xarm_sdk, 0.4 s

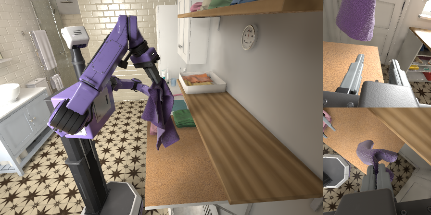R 490 -186 1434, 36 23 -90, 84 -50 21, 7. L 443 59 1086, 4 -98 -18, -100 -4 0, 46. Base. Camera 597 -817 1647, -12 87 -47, 99 12 -3
right.set_servo_cartesian([489.9, -186.4, 1434.2, 166.7, -22.0, 64.5])
right.set_gripper_position(63)
left.set_servo_cartesian([442.9, 59.1, 1086.3, 179.0, -79.6, -86.8])
left.set_gripper_position(414)
base.move(0.0, 0.0, 0.0)

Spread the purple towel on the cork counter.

right.set_servo_cartesian([489.8, -186.6, 1434.5, 166.7, -21.9, 64.7])
right.set_gripper_position(56)
base.move(0.1, 0.0, 0.0)
